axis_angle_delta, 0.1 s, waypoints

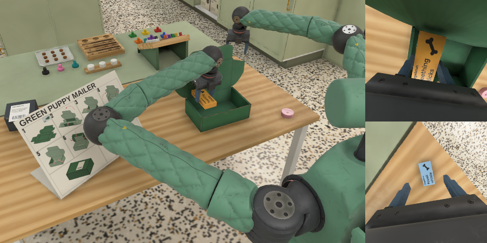R 1039 -287 113, 15 -9 -99, -51 -86 0, 85. L 728 77 119, 17 1 -98, -1 -100 -1, 54. Base. Camera -270 667 910, 70 -34 -62, -44 -90 0

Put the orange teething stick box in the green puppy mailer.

right position: 0.0 0.0 0.0; rotation: 0.14 -0.21 0.97 0.5
left position: 0.1 -1.4 -6.7; rotation: -0.17 0.17 0.97 1.2; gripper: 4.4
base: 0.0 0.0 -0.1
